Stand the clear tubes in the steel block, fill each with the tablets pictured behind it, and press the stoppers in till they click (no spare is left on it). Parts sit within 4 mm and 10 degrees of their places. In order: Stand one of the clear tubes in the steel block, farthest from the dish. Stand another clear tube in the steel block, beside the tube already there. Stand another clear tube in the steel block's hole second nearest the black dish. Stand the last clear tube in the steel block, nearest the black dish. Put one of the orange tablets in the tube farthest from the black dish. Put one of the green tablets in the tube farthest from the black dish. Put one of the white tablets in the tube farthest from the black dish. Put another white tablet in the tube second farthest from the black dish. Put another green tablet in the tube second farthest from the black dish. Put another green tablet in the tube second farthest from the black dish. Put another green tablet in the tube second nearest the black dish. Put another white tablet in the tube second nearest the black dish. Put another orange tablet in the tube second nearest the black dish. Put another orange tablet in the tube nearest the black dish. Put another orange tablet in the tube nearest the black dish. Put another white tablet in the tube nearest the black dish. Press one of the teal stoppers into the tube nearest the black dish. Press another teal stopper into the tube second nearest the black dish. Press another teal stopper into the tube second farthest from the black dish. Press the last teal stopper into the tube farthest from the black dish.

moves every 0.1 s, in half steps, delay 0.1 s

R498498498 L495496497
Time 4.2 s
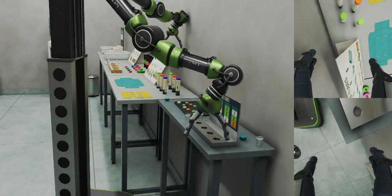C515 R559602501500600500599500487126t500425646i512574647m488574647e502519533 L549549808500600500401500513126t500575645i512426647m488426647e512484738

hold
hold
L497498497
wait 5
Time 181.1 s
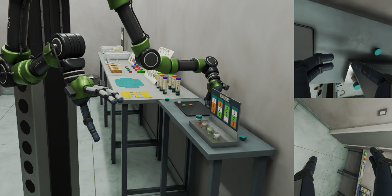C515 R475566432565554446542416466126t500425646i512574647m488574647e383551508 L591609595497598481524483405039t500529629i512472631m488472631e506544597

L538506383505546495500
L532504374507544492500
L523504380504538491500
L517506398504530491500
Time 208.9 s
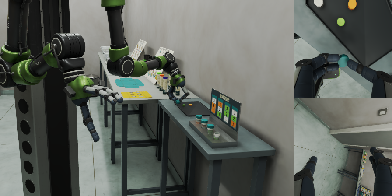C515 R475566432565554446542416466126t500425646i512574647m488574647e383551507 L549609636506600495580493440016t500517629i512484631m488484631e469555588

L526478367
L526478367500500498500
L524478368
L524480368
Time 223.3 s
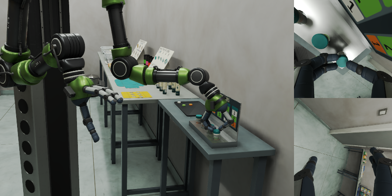C515 R475566432565554446542416466126t500425646i512574647m488574647e383551508 L576610527510599493580487441016t500515626i512482633m488481632e477554577

hold
hold
hold
hold
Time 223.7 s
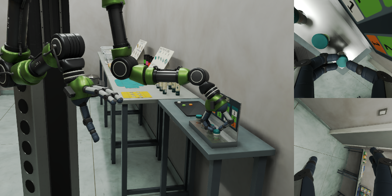C515 R475566432565554446542416466126t500425646i512574647m488574647e383551508 L576610527510599493580487441016t500515626i512482633m488481632e477554577

hold
hold
hold
hold
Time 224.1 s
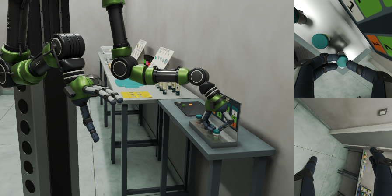C515 R475566432565554446542416466126t500425646i512574647m488574647e383551508 L576610527510599493580487441016t500515626i512482633m488481632e477554577

hold
Lt500489494
L498498500t500494497i500505498m500506497
L498492500t500501500i500500501m500500501
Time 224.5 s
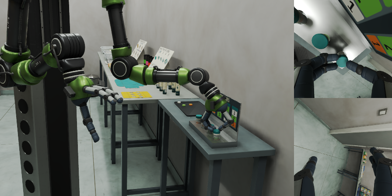C515 R475566432565554446542416466126t500425646i512574647m488574647e383551508 L576610527510599493580487441016t500515627i512483633m488481632e477554577

L498482500t500502500i500498500m500498500
L498470502t500503500i500496500m500496500
L495458503t500504500i500494499m500495499
L489452506t500513502i500487499m500489499
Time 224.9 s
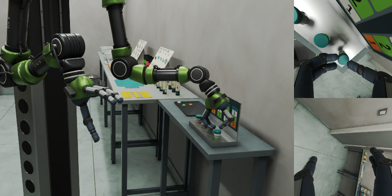C515 R475566432565554446542416466126t500425646i512574647m488574647e383551508 L576606527510599492580487441022t500518627i512479633m488478632e477554577

L465454518502500502500t500516505i500486501m500487502
L442456533505500505500m500490502
L429448550t500507503i500495501
L429436558503500505500
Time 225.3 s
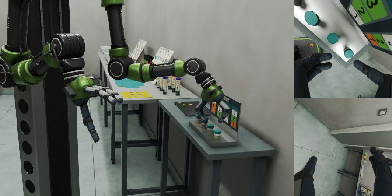C515 R475567432565554446542416466126t500425646i512574647m488574647e383550508 L568598531509599494580490441050t500534632i512466633m488466634e471555580

L433436558500500502500
L437444550498500500500t500501500
L449456540498500498500
L463466528497500497500
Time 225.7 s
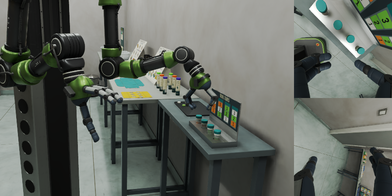C515 R475566432565554446542416466126t500425646i512574647m488574647e383551508 L558588540509599494580489441052t500535632i512466633m488466634e460556584

L477486517
L486504511497500497500
L491510506
hold
